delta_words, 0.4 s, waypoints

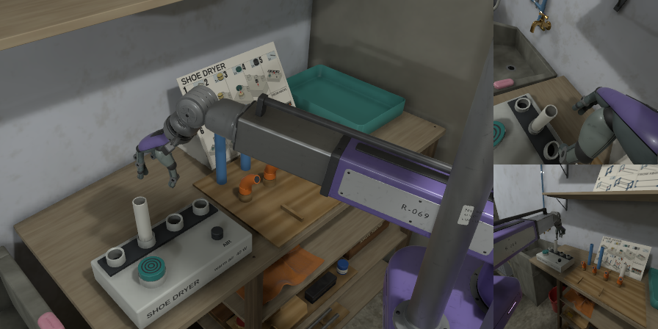R -203 665 849, -1 100 -2, -88 0 47, 64, tips 15 8 122, 24 87 123, 7 87 123, -9 31 78, -18 32 69. Base. Camera 918, 0 60 80, 100 0 0

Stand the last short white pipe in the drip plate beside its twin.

R right 115 up 1 away 105 cw 9 open 1t500500500i500499500m500500500r500500499l500500500 B500500500
